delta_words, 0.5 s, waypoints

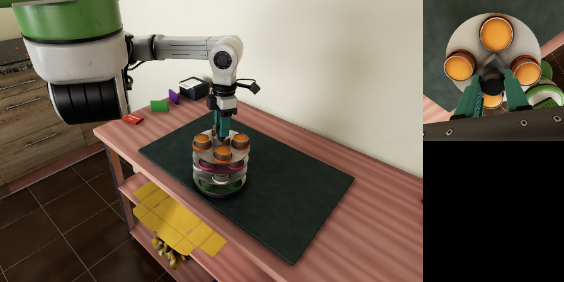R 42 456 681, 0 100 0, 31 0 -95, 34. Base. Camera 684, 1 59 80, 100 -2 0

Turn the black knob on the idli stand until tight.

R right 1 up 3 away 1 cw 23 open 11 B500500500
